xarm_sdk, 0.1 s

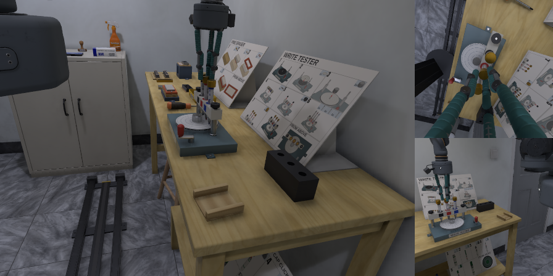R 634 37 192, 0 1 -100, 91 41 0, 26. Base. Camera -30 -422 348, 76 50 -42, 58 -82 6
arm.set_servo_cartesian([634.4, 36.7, 192.3, 180.0, -0.4, 114.0])
arm.set_gripper_position(170)
base.move(0.0, 0.0, 0.0)

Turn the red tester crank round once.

arm.set_servo_cartesian([634.5, 32.5, 193.3, 180.0, -0.5, 114.0])
arm.set_gripper_position(149)
base.move(0.0, 0.1, 0.0)
